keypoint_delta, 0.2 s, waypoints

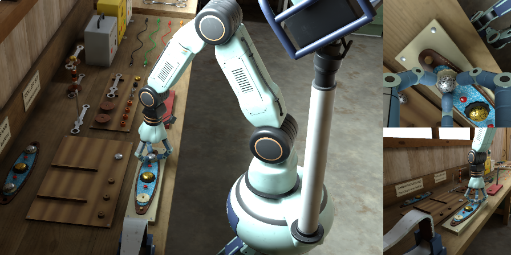R -50 1058 1279, 0 100 0, 28 0 -96, 33, tips 0 -25 133, 21 12 133, -21 12 133. Base. Camera 1090, 5 59 81, 100 -8 0

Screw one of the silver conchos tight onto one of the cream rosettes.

R500500500488500482512500518t500506500i495498500m504497500 B500500500
